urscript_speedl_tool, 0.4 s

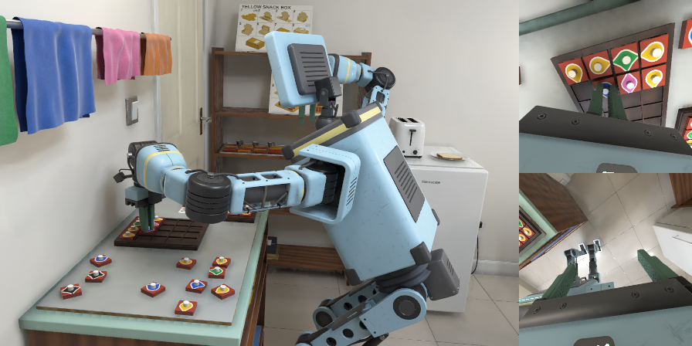R 194 259 1730, 0 100 0, 43 0 90, 110. L -302 488 1166, 0 100 0, 52 0 85, 11. Base. Camera 1392, 1 27 96, 100 -3 0

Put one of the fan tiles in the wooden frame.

speedl(in_tool([0.000, 0.000, 0.000, 0.00, 0.00, 0.00]), a=5) # right
rq_move(0) # right
speedl(in_tool([0.000, 0.000, 0.003, 0.00, 0.00, 0.00]), a=5) # left
rq_move(207) # left
set_base([0.000, 0.000, 0.000])
